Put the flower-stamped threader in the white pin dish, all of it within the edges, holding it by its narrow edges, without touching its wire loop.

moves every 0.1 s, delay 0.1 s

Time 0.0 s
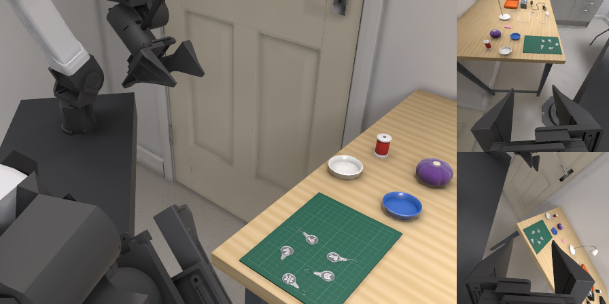C534 R481587340532552579580440507075 L483599458560559446440487421075

hold
L502500496502503497500
L505501489506508492500
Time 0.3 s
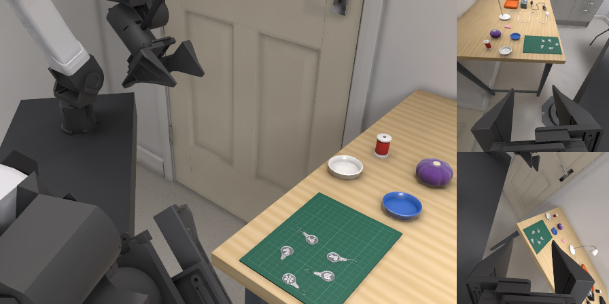C534 R481587340532552579580440507075 L484599458560559446440488421075

L508501483510513487500
L510501478513516483496
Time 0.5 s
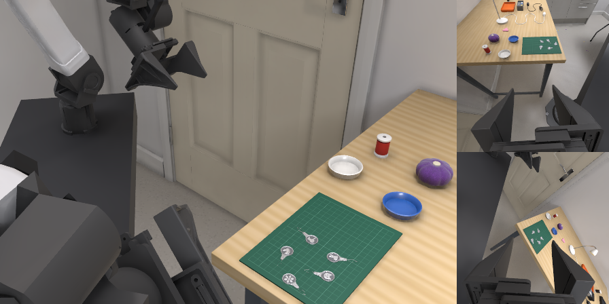C534 R481587340532552579580440507075 L485599455560557444434496425075

L512502475515518481500
L512504473516518481496
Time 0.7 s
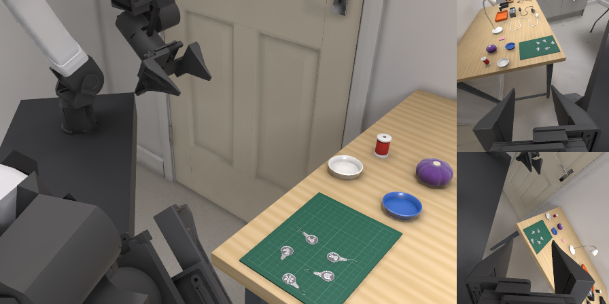C534 R481587340532552579580440507075 L487600451560555443426511433071

L513504473517518482500
L512505473517518482497
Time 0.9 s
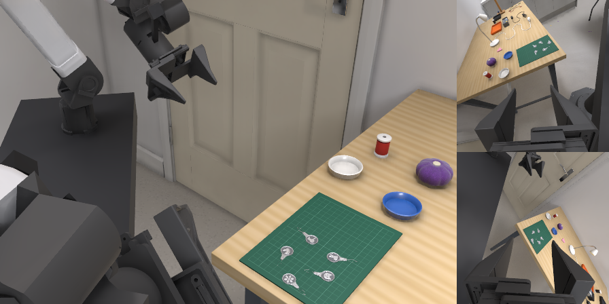C534 R481587340532552579580440507075 L489600445560554441421528445067

L512505473518519482500
L511507474518518482496
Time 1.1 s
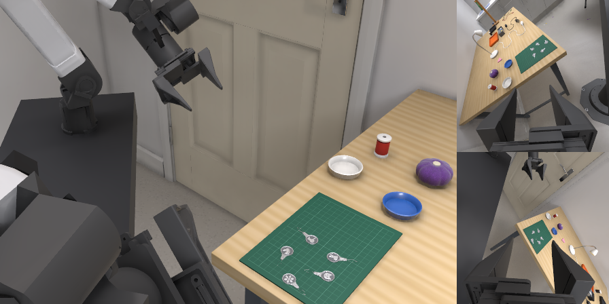C534 R481587340532552579580440507075 L492601440560553440420544460064

L511507475518518483500
L511507475519518483497
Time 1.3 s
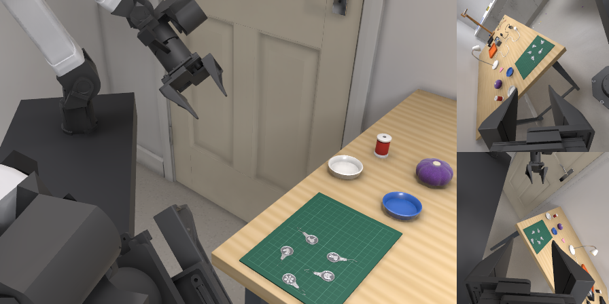C534 R481587340532552579580440507075 L494602435559553439422558476060

L511507475519519484500
L511507474519519484496
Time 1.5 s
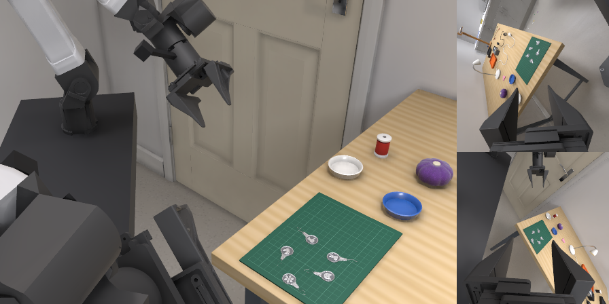C534 R481587340532552579580440507075 L496603429557554438428569494057

L512508474520519484500
L511508475520520484497
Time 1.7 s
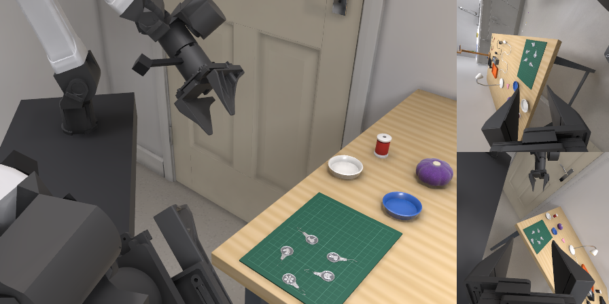C534 R481587340532552579580440507075 L498605424555556438436576512053

L511507475520520485500
L510507475520520485496
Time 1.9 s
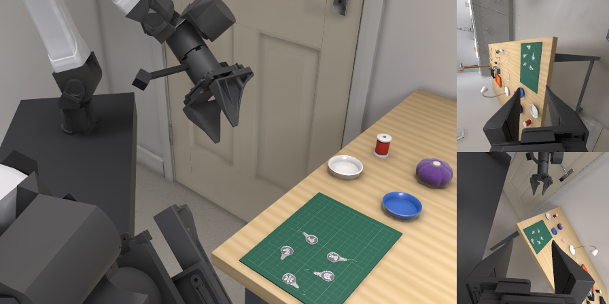C534 R481587340532552579580440507075 L500606419553559438447579530050

L510508475520521486500
L510509476520521488497
